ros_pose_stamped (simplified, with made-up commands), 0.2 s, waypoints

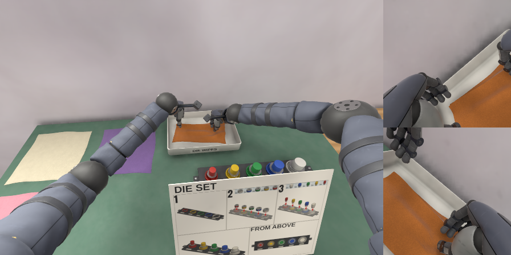R 683 -109 45, 3 7 -100, 97 23 4, 12, tips 15 34 125, 21 60 126, 4 60 125, -12 60 122, -28 62 109. L 678 51 100, 2 -6 -100, -100 5 -3, 46, tips 15 -17 124, 21 -78 125, 4 -77 125, -13 -78 122, -28 -80 110. Base. Head 0 48. Camera 129 0 661, 67 0 -74, 0 -100 0
right_pose: {position: {x: 0.6828, y: -0.1091, z: 0.0451}, orientation: {x: -0.620, y: -0.784, z: -0.037, w: 0.013}}
right_gripper: {position: 0.0116}
right_thumb: {thumb_x: 0.0147, thumb_y: 0.0336, thumb_z: 0.1248}
right_index: {index_x: 0.0207, index_y: 0.0601, index_z: 0.1256}
right_middle: {middle_x: 0.0040, middle_y: 0.0602, middle_z: 0.1254}
right_ring: {ring_x: -0.0124, ring_y: 0.0601, ring_z: 0.1218}
right_little: {little_x: -0.0278, little_y: 0.0625, little_z: 0.1092}
left_pose: {position: {x: 0.6778, y: 0.0506, z: 0.1001}, orientation: {x: 0.688, y: -0.725, z: 0.031, w: 0.012}}
left_gripper: {position: 0.0460}
left_thumb: {thumb_x: 0.0153, thumb_y: -0.0165, thumb_z: 0.1244}
left_index: {index_x: 0.0211, index_y: -0.0776, index_z: 0.1252}
left_middle: {middle_x: 0.0038, middle_y: -0.0775, middle_z: 0.1253}
left_ring: {ring_x: -0.0126, ring_y: -0.0781, ring_z: 0.1216}
left_little: {little_x: -0.0278, little_y: -0.0800, little_z: 0.1095}
base: {forward: 0.0000, left: 0.0000, turn_left: 0.000}
head: {pan: 0.000, tilt: 0.839}

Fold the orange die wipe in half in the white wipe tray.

right_pose: {position: {x: 0.6866, y: -0.1126, z: 0.0525}, orientation: {x: -0.620, y: -0.784, z: -0.036, w: 0.013}}
right_gripper: {position: 0.0179}
right_thumb: {thumb_x: 0.0148, thumb_y: 0.0301, thumb_z: 0.1248}
right_index: {index_x: 0.0206, index_y: 0.0623, index_z: 0.1257}
right_middle: {middle_x: 0.0041, middle_y: 0.0624, middle_z: 0.1254}
right_ring: {ring_x: -0.0124, ring_y: 0.0634, ring_z: 0.1218}
right_little: {little_x: -0.0278, little_y: 0.0657, little_z: 0.1091}
left_pose: {position: {x: 0.6832, y: 0.0516, z: 0.0952}, orientation: {x: 0.688, y: -0.725, z: 0.034, w: 0.012}}
left_gripper: {position: 0.0463}
left_thumb: {thumb_x: 0.0145, thumb_y: -0.0164, thumb_z: 0.1244}
left_index: {index_x: 0.0210, index_y: -0.0775, index_z: 0.1252}
left_middle: {middle_x: 0.0038, middle_y: -0.0776, middle_z: 0.1253}
left_little: {little_x: -0.0277, little_y: -0.0799, little_z: 0.1095}
base: {forward: 0.0000, left: 0.0000, turn_left: 0.001}
